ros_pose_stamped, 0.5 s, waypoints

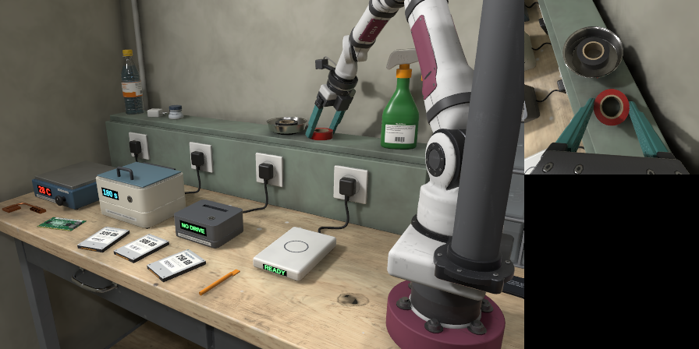R 400 -371 206, 44 -23 -87, -47 -88 0, 61. Camera -91 629 470, 53 -78 -33, -83 -56 -3
pose: {position: {x: 0.3997, y: -0.3705, z: 0.2057}, orientation: {x: 0.937, y: -0.234, z: 0.251, w: 0.061}}
gripper: {position: 0.0607}

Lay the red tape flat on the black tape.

pose: {position: {x: 0.4120, y: -0.3713, z: 0.2563}, orientation: {x: 0.937, y: -0.228, z: 0.256, w: 0.062}}
gripper: {position: 0.0496}
